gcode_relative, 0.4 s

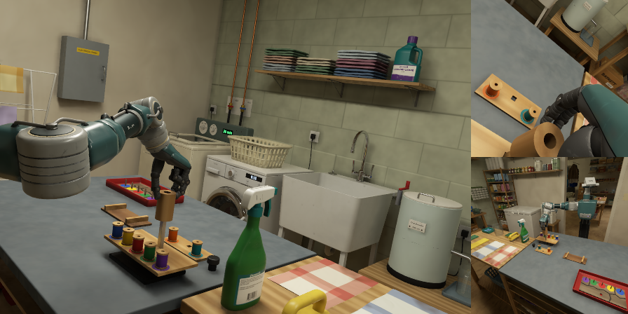R 560 -295 189, 0 0 -100, 100 -2 0, 36, tips 15 20 124, 24 71 125, 6 72 125, -10 43 55, -22 42 51. Base. Camera -59 -1075 454, 73 67 -15, 68 -72 15

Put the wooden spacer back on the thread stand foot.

G91 G1 X-0.2 Y0.4 Z-4.0 A0.0 B0.0 C0.0 S21.7
